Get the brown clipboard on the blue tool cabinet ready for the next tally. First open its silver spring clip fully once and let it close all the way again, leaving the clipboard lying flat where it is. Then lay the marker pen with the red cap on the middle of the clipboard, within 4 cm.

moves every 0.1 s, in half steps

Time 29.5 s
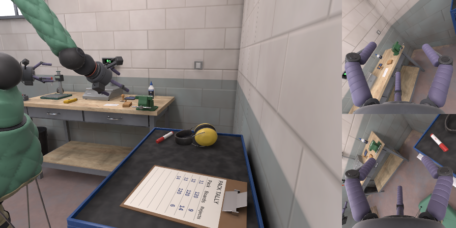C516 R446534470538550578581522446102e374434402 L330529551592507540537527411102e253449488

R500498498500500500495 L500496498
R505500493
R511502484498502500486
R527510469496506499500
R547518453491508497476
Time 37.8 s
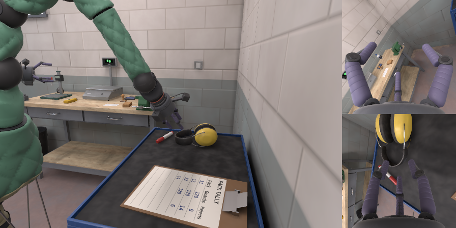C516 R506570456545576547554519418050e430452412 L331529551592507540537527411102e253449488

R441540614518492511500
R444544609518492509500
R450544598518492509500
R456542583516494507500
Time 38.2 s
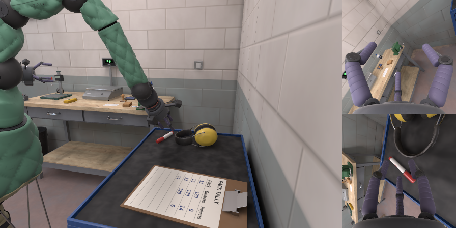C516 R498578474538574556556530423050e432458417 L331529551592507540537527411102e253449488

R466534559511496506500
R476522539507496503500
R487510520
hold
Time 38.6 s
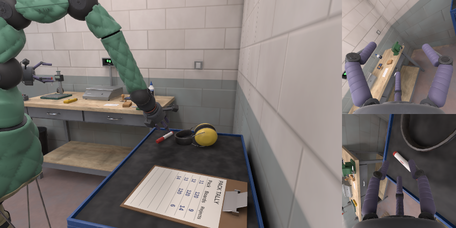C516 R494582481535572559557534425050e434463421 L331529551592507540537527411102e253449488

R496498501
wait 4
R495494497
R495492497
hold
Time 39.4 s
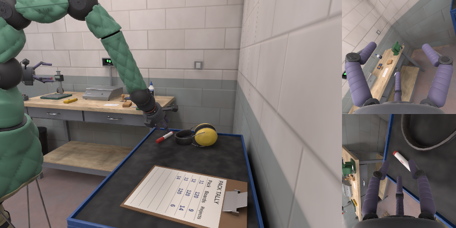C516 R494582481535572560557534425050e434463421 L331529551592507540537527411102e253449488

hold
hold
R500506500
R501518504500500500496
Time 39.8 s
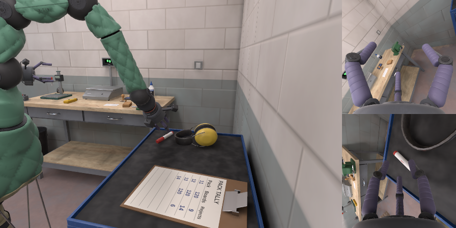C516 R494583481535572560557534425050e434463421 L331529551592507540537527411102e253449488

R503534508
R504542511502500500491
R504542510
R501536506500500500490
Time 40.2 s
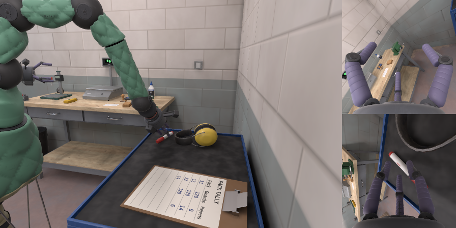C516 R495590483535572560557535425038e436469423 L331529551592507540537527411102e253449488

R498526500500502500500
R500514498
R498508498
hold
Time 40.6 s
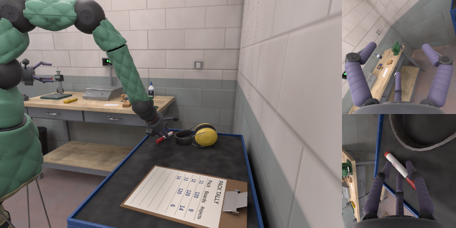C516 R495593483535572560556535425037e438472424 L330529551592507540537527411102e253449488

hold
hold
R498498498500500500490
R498498498500500500490
R498498498500500500490
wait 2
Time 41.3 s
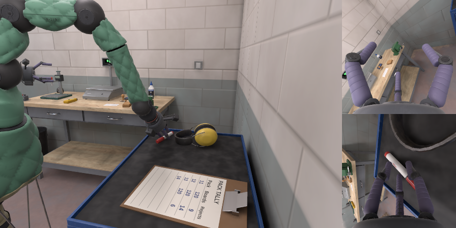C516 R495593483535572560556535425031e438473424 L331529551592507540537527411102e253449488

R498498500500500500469
hold
R498496498
hold
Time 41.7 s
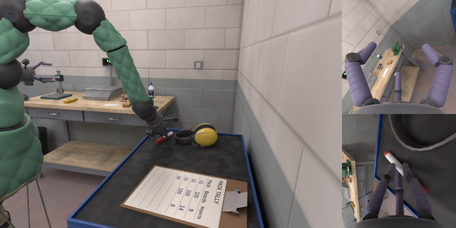C516 R495593483535572560556535425020e438473424 L331529551592507540537527411102e253449488

hold
R498490498
R498478498
R498458498
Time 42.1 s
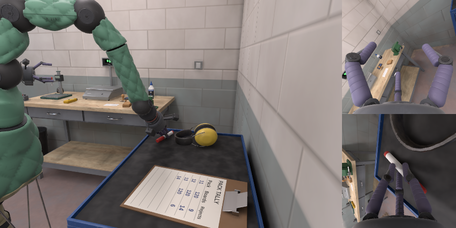C516 R495592483535572559556535425019e437472423 L331529551592507540537527411102e253449488

R498434498
R498424498
R498426500
R496446501
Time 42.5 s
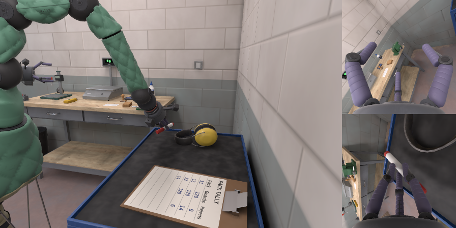C516 R495581483535572559556534425019e434463422 L330529551592507540537527411102e253449488

hold
R498486498
hold
hold
hold
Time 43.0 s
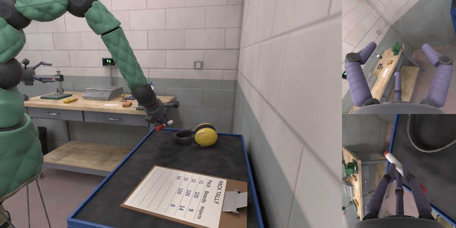C516 R495578483535572560556535425019e433461421 L331529551592507540537527411102e253449488

R502492486500502500500
R504488467500506500500
R511482437500514500500
R515478410500520500500
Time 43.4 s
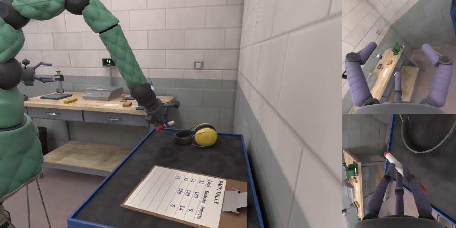C516 R496577477538572558553535422019e432459419 L331529551592507540537527411102e253449488

R521476387500524498500
R523480374500528500500
R524488370500528500500
R526492368500530500500
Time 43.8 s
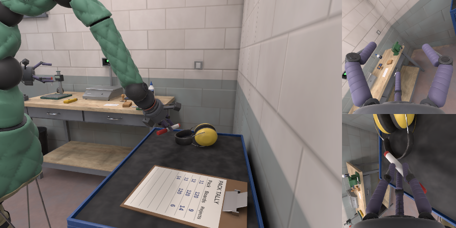C516 R500574456546572552540535415019e429456412 L330529551592507540537527411102e253449488

R526496368500530500500
R525498366500530500500
R525500366500530500500
R525502366498530500500
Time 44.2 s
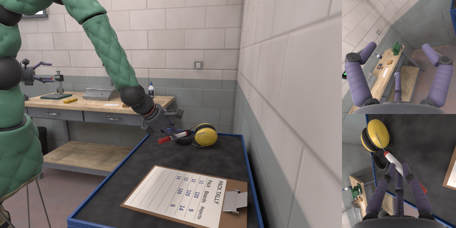C516 R505575434554572543525535410019e428455406 L331529551592507540537527411102e253449488

R526504368498530498500
R525506366498530498500
R523510366500530500500
R523512366500530500500
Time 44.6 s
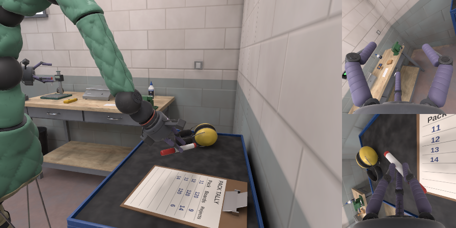C516 R509577411561572533509535407019e428457400 L331529551592507540537527411102e253449488

R524518368500530500500
R522524370500530500500
R521530378500528500500
R519536389498524498500
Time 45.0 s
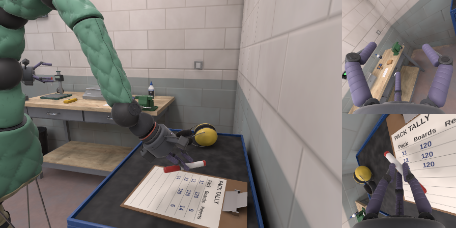C516 R513581392565572524495535407019e432462394 L331529551592507540537527411102e253449488

R513542414498518498500
R508546440
R504544467500506500500
R501536482
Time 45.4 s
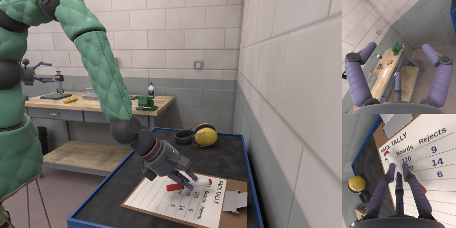C516 R516589380567572518487535407019e435469389 L331529551592507540537527411102e253449488

R499524492
R497514496
hold
hold
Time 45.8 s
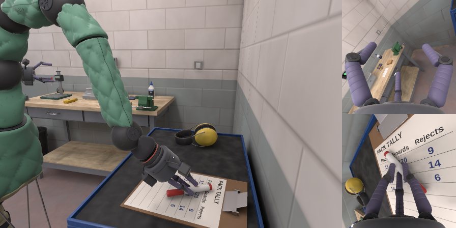C516 R516592380567572518487535407019e436472388 L331529551592507540537527411102e253449488

hold
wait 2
R498496498500500500516
hold
hold
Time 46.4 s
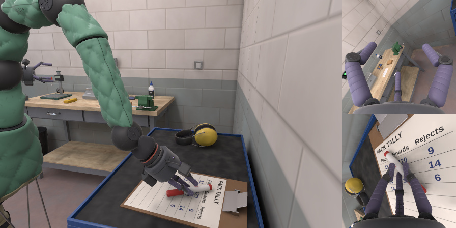C516 R516592380567572518487535407022e437472388 L331529551592507540537527411102e253449488

hold
hold
hold
R496498499500500500503
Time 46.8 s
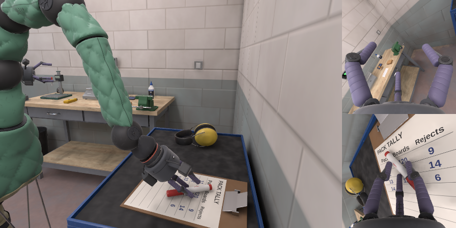C516 R516592380567572518487535407037e436472388 L331529551592507540537527411102e253449488

R496494499
R491486497500500500506
R487470496
R481450493500500500505
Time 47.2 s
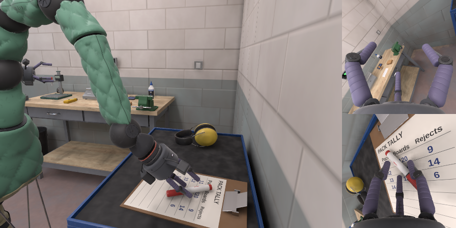C516 R515591380567573518487535407044e436471388 L331529551592507540537527411102e253449488

R468428489
R451414486500500500505
R436402483
R428394480500500500503
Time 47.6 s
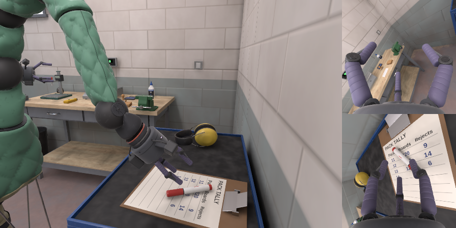C516 R507576377567572517487534407057e428459390 L331529551592507540537527411102e253449488

R426392481
R428398480
R440420484
R457442487
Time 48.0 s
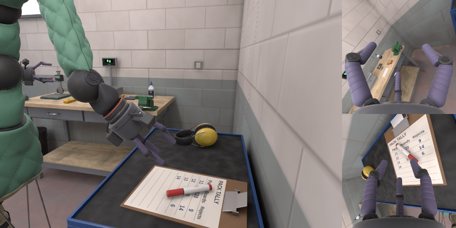C516 R495560374567572517487534407058e416445394 L330529551592507540537526411102e253449488

R476468492
hold
hold
R500496498
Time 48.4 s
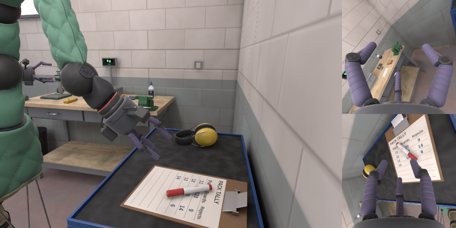C516 R494558374567572517487534407058e413442395 L331529551592507540537527411102e253449488

hold
hold
hold
R498496498
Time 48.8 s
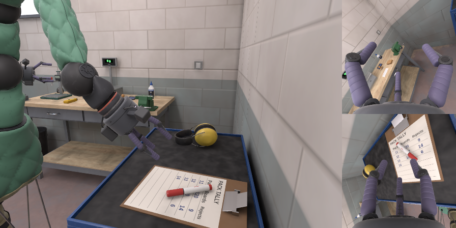C516 R494558374567572517487534407058e414442395 L331529551592507540537527411102e253449488

hold
hold
